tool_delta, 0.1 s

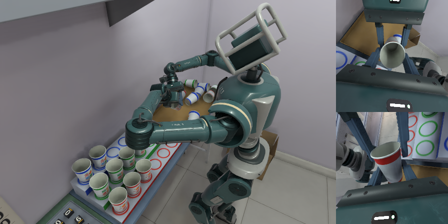R 41 648 926, 15 69 -70, -93 35 14, 51. L 26 618 901, 34 73 59, 94 -22 -27, 59. Base. Camera 1703, 0 60 80, 100 1 0

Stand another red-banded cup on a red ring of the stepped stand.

R500500500500500500523 L500500500500500500499
